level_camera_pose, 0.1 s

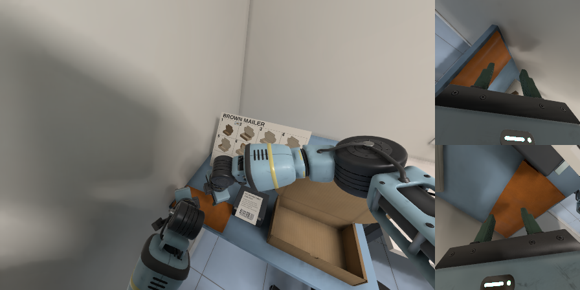R -20 529 332, -18 96 22, 34 27 -90, 55. L -127 513 311, -24 68 69, -19 -73 65, 55. Base. Camera 1359, 0 63 78, 100 0 0
R495632333482596522534527410055 L468628328476568569481427565055 B500500500

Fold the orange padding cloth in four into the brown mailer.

R494634335482597519543525413055 L469630327474565571475424560055
